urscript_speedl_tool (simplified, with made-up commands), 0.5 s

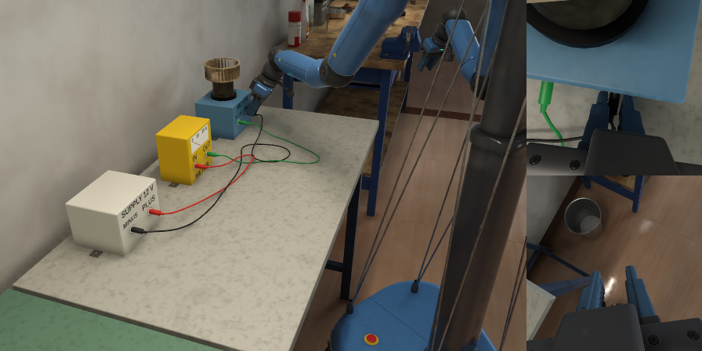R 586 559 1781, -16 87 47, 95 0 32, 28. L -46 671 1644, -43 89 15, 34 0 94, 16. Base. Camera 733, -1 49 87, 100 1 0

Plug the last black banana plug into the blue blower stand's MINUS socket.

right: speedl(in_tool([0.000, 0.000, 0.000, 0.00, 0.00, 0.00]), a=5)
right: rq_move(178)
left: speedl(in_tool([-0.004, 0.000, -0.018, 0.00, 0.00, 0.00]), a=5)
left: rq_move(178)
set_base([0.000, 0.000, 0.000])
